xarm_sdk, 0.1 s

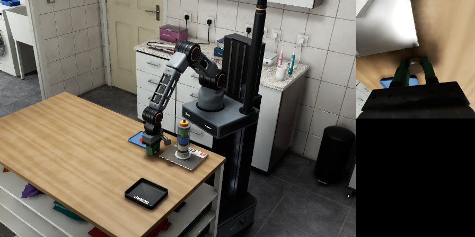R 526 115 20, -1 0 -100, 96 29 -1, 32. Base. Camera 1338 1299 1001, -55 -68 -49, -79 62 3
arm.set_servo_cartesian([525.5, 115.3, 19.8, -179.4, 0.0, 106.9])
arm.set_gripper_position(294)
base.move(0.0, 0.0, 0.0)

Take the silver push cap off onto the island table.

arm.set_servo_cartesian([524.5, 114.8, 15.0, -179.4, 0.0, 107.0])
arm.set_gripper_position(493)
